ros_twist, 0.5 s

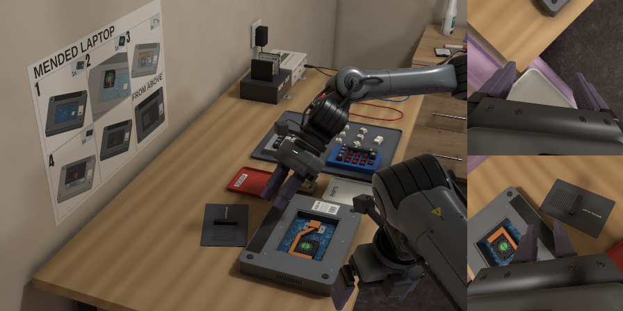R 641 -36 82, 36 58 -73, 85 -53 0, 30. L 391 231 130, 23 -27 -94, -81 -59 -3, 94. Camera 312 979 797, 33 -80 -50, -92 -38 0

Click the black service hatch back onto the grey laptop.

right_twist: {linear: {x: 0.127, y: 0.018, z: -0.004}, angular: {x: 0.00, y: 0.01, z: -0.70}}
right_gripper: {position: 0.030}
left_twist: {linear: {x: 0.000, y: 0.000, z: 0.000}, angular: {x: 0.00, y: 0.00, z: 0.00}}
left_gripper: {position: 0.094}
